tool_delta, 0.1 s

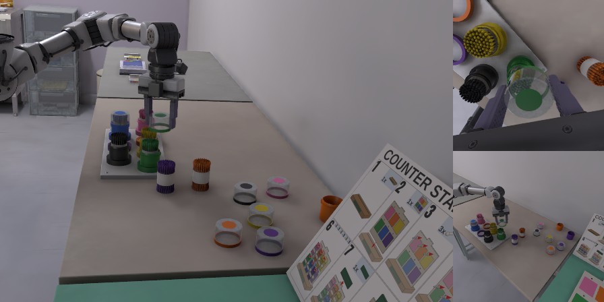R -142 400 1217, 1 100 0, 95 -1 -31, 57. Base. Camera 544, 3 36 93, 100 -8 0

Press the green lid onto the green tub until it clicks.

R489479513501499500498 B500500500
